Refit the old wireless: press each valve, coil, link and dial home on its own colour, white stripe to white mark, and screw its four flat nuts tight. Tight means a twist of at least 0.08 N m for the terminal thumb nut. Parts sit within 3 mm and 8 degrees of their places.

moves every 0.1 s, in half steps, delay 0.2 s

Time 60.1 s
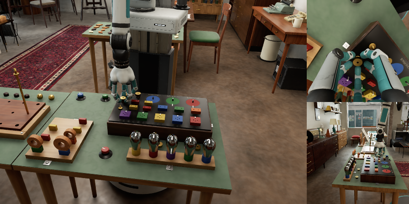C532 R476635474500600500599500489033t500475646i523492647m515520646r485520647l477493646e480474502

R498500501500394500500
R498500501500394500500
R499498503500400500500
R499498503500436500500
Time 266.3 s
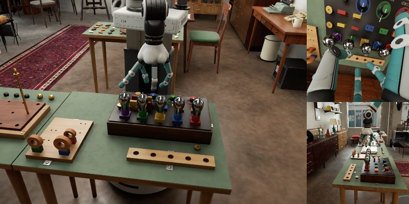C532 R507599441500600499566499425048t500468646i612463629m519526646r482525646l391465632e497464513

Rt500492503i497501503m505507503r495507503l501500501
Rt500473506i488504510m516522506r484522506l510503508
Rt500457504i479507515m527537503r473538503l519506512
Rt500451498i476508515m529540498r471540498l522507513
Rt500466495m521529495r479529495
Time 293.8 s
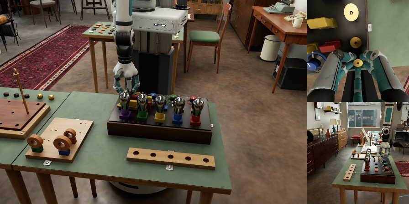C532 R478635487500600500448500586027t500478645i520494645m512518645r488517645l480493645e480472504

R499498503500392500500t500498502i502499501m501501501l498500501
R499498503500392500500i502499501m501501501r499501501l498500501
R499500503500392500500r499501501l498500501
R499500503500392500500
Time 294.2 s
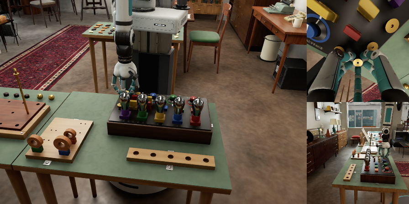C532 R478635487500600500403500523031t500476646i522493646m513519646r487519646l478493646e480472504

R498498501499394498500i501500500
R498498501499394498500m501501500
R499498503500388500500
R499498503500388500500
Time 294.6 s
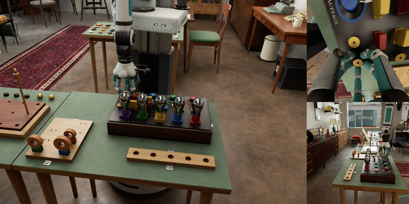C532 R478635487500600500415500447032t500476647i523493646m514519646r486520647l477493647e480472504

R499498503500392500500
R498500501500394500500
R499500503500392500500
R499498503500392500500
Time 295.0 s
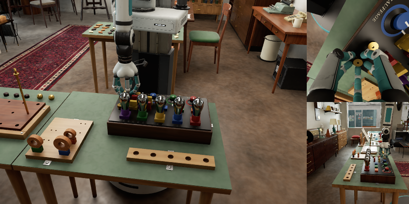C532 R478635487500600500481500402032t500476647i523493646m515520646r486520647l477493647e480472504

R499498503500392500500
R499498503500394500500
R499498503500394500500
R498498501500392500500
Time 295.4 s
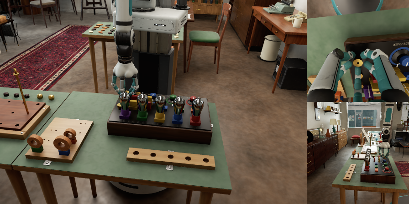C532 R478635487499600500558500418032t500476647i523493646m515520646r486520647l477493647e480472504

R498498501500392500500
R499500503502392499500
R499500503502394499500
R499498503499394498500
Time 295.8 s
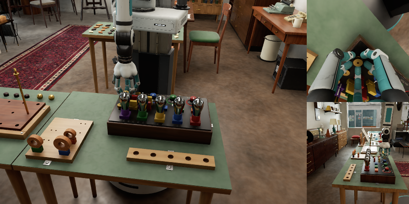C532 R478635487500600500599501486032t500476647i523493646m515520646r486520647l477493647e480472504

R499498503499392498500
R499498503500388500500
R498498501500396500500
R498498501500434500500
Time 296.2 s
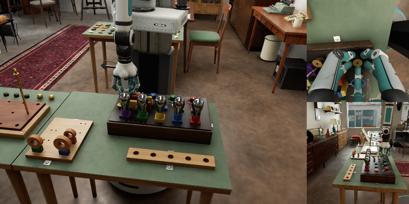C532 R478635487500600500579500561032t500476647i523493646m515520646r486520647l477493647e480472504

R499498503499474498500
hold
hold
hold
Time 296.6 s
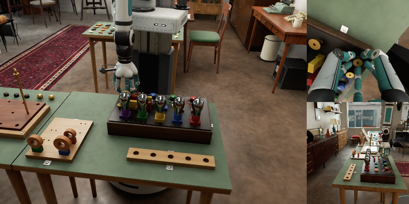C532 R478635487500600500557499582032t500476647i523493646m515520646r486520647l477493647e480472504

R498500501498504501500t500501500i499500500r501499500l501500500
R498500501498512501500t500505500i496501500m498497500r503496500l505501500
R499498503500528500500t500508500i492502500m495494500r505493500l508502500
R499498503500546500500t500508500i490503500m494491500r503495500l510503500
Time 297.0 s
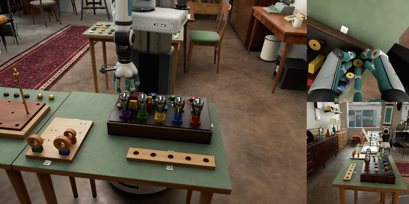C532 R478635487500600500560500580031t500477647i522493646m514520646r487519647l478493647e480472504

R499498503500572500500i495502500m497496500r503495500l505502500
R499498503500594500500t500502499i498501499m499499500r501497499l502501499
R499500503500604500500t500508496i490503494m494493495r507490494l510503494
R499500503500606500500t500514492i481506488m489485489r512483488l519506488
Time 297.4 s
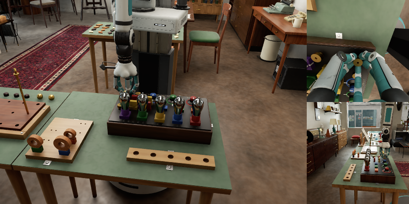C532 R478635487500600500592500540022t500482648i518494648m512516648r489516648l482494648e480472505

R499500503500606500500t500518489i476508484m485480484r515478483l525508483
R499498503500606500500
R499498503500606500500
R499498503500606500500l523507485
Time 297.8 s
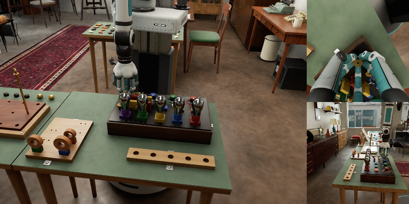C532 R477635487500600500593500463019t500483647i516494646m511514646r490515647l484495647e480472504

R499498503500606500500
R499498503500606500500
R499498503500606500500
R499498503500606500500
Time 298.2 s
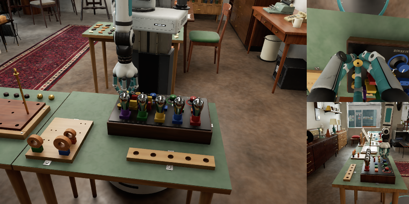C532 R477635487500600500539500408019t500483646i516494646m511514646r490515647l484495646e480472504

R499498503500608500500
R499498503500608500500
R498498501500606500500
R498498501500606500500
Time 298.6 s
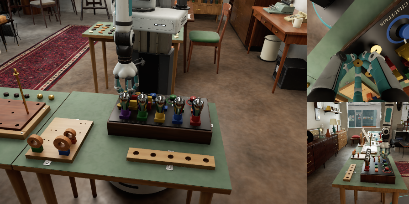C532 R478635487500600500461500408019t500483646i516494646m511514646r490515647l484495646e480472504

R499498503498606501500
R499498503498606501500
R498498501500606500500
R498498501500606500500m485482485l523506485
